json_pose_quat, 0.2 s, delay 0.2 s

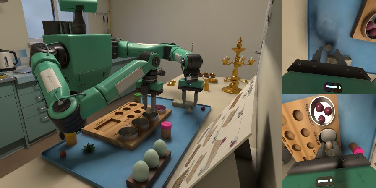R 547 -96 80, 1 0 -100, 100 -1 1, 27. L 670 101 57, 0 0 -100, -100 0 0, 45. Camera 908 -773 401, -49 82 -32, 86 51 -1
{"right": {"position": [0.547, -0.096, 0.080], "rotation": [0.002, 0.710, 0.704, 0.002], "gripper": 0.027}, "left": {"position": [0.670, 0.101, 0.057], "rotation": [0.003, -0.707, 0.708, 0.000], "gripper": 0.045}}

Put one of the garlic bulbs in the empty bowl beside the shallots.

{"right": {"position": [0.547, -0.097, 0.065], "rotation": [0.000, 0.707, 0.708, 0.005], "gripper": 0.023}, "left": {"position": [0.670, 0.103, 0.045]}}
